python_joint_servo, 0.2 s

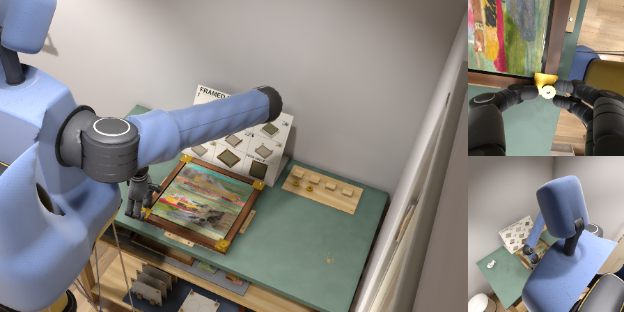R joints 77 24 -122 132 -69 -34 10, 377 -82 48, 0 0 -100, -100 -9 0, 24, tips 0 -24 159, 15 23 160, -15 23 161. Torso joints 928. Base. Camera -646 -861 1571, 66 28 -70, 43 -90 5
arm.servo_j([1.340, 0.414, -2.133, 2.299, -1.202, -0.588, 0.179])
arm.gripper.move(0.024)
arm.move_thumb(0.000, -0.024, 0.159)
arm.move_index(0.015, 0.023, 0.160)
arm.move_middle(-0.015, 0.023, 0.161)
torso.move(0.928)
base.move(0.000, 0.000, 0.000)

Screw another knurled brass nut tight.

arm.servo_j([1.352, 0.402, -2.149, 2.299, -1.187, -0.585, -0.259])
arm.gripper.move(0.025)
arm.move_middle(-0.015, 0.023, 0.160)
